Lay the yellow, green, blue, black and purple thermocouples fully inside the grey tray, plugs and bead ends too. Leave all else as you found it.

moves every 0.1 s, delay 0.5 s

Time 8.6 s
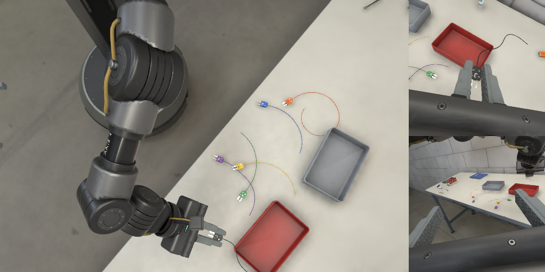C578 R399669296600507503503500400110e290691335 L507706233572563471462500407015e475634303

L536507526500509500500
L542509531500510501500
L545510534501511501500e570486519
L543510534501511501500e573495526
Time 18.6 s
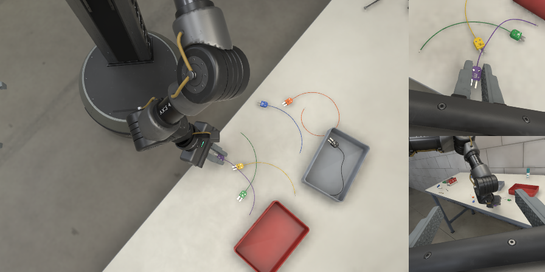C578 R399669296600507503503500400110e290691335 L511743284562574473461500408015e504644308

L550499506500519501500e585507557
L548501506500519501500e588515575
L547500506500519500500e578513586
L547499507500519500500
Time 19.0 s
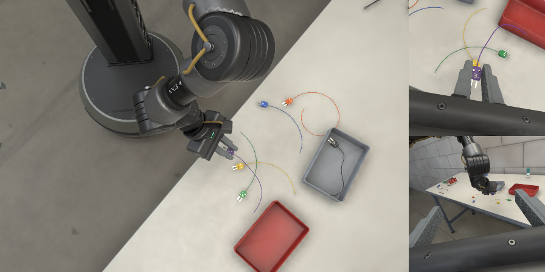C578 R399669296600506503503500400110e290691335 L521727285557574466448500414015e517627313

L545498506499519500500
Re500500501 L547499506499520500500e539516588
L549500505499520500500e527521582
Re501500500 L551499506499521500500e517518569
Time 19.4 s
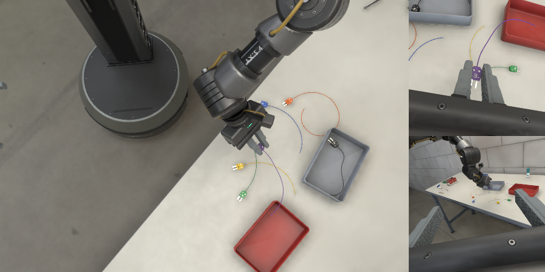C578 R400669296600507503503500400110e290691335 L541727287546575453428501431015e550631340

L551499506500521500500e509511552
L550499506500520500500
L549500506500520500500
L548500506500520500500
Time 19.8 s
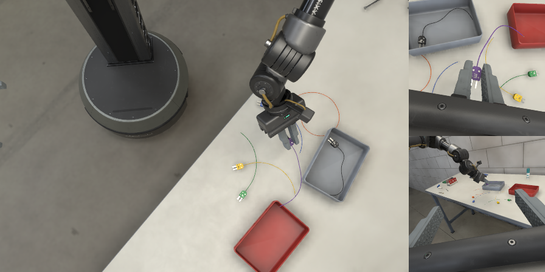C578 R399669296600507503503500400110e290691335 L560727290532576443412502452015e567636373

L549500507500520500500
L549500507500519499500
L544500507500517499500
L536500505500514499500
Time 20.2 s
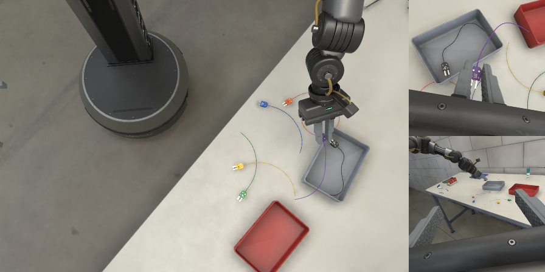C578 R399669296600507503503500400110e290691335 L580727292515576436402502479015e569639389

L523500503500510500500
hold
hold
hold
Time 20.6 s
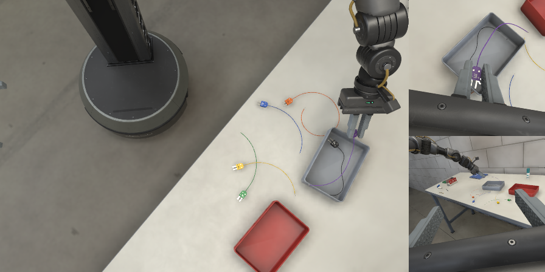C578 R400669296600507503503500400110e290691335 L600727295498576435400502506015e569641385

L500499501
hold
hold
hold
